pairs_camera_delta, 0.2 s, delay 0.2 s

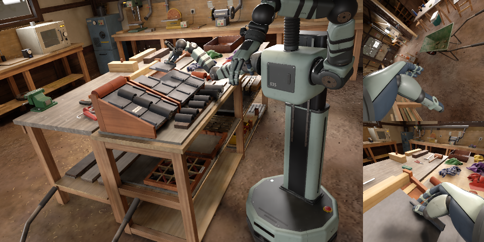R -91 -395 1882, -59 67 45, 25 -38 89, 6, tips 16 27 105, 18 46 105, 1 45 104, -10 43 100. L 199 -144 915, 14 89 44, 78 -37 50, 81, tips 13 10 103, 18 -89 104, 3 -89 105, -11 -90 102. Base. Camera 1516, -14 -89 -44

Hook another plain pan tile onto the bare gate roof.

R: position x=-37 y=+25 z=-15 rotation rx=+0.1 ry=-1.7 rz=+0.5 grip=-6 thumb thumb_x=+4 thumb_y=+40 thumb_z=-24 index index_x=-2 index_y=-21 index_z=-11 middle middle_x=+3 middle_y=-11 middle_z=-6 ring ring_x=+0 ring_y=-1 ring_z=+0 | L: position x=+0 y=+0 z=+0 rotation rx=+0.0 ry=+0.0 rz=+0.1 | base forward=+0 left=+0 turn_left=+0.0
